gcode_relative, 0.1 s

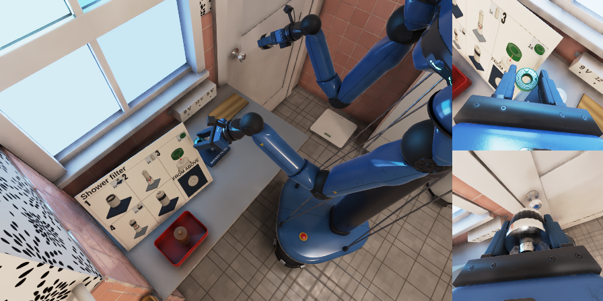R 496 -399 297, 70 -31 -65, -58 -77 -25, 59. L 647 119 236, 79 5 -61, 6 -100 -1, 41. Base. Camera 436 603 1034, 12 -50 -86, -97 -23 0

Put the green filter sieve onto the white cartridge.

T1 G91 G1 X0.0 Y0.0 Z0.0 A0.0 B0.0 C0.0 S47.6
T2 G91 G1 X0.2 Y-20.5 Z-8.3 A0.0 B0.0 C-1.8 S29.5
